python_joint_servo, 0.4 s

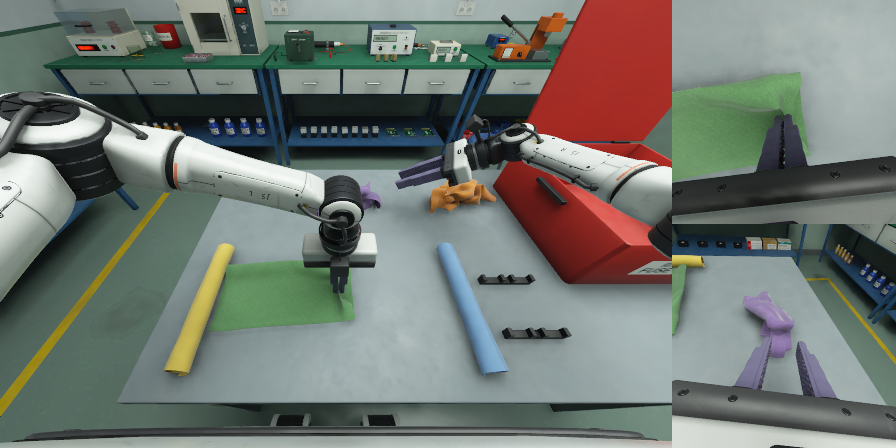R joints 82 39 -94 49 -33 59 -82, 668 -190 911, 28 77 -57, 94 -35 0, 39. L joints 96 10 -110 99 -87 70 88, 386 -7 821, -1 0 -100, 0 -100 0, 3. Torso joints 331. Base. Head 0 48. Camera 149 0 1299, 67 0 -74, 0 -100 0
right.servo_j([1.427, 0.678, -1.642, 0.853, -0.577, 1.025, -1.425])
right.gripper.move(0.039)
left.servo_j([1.675, 0.167, -1.926, 1.732, -1.514, 1.224, 1.533])
left.gripper.move(0.003)
torso.move(0.331)
base.move(0.000, 0.000, 0.000)
head.move(-0.002, 0.839)

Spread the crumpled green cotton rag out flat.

left.servo_j([1.668, 0.149, -1.928, 1.720, -1.522, 1.221, 1.543])
left.gripper.move(0.044)
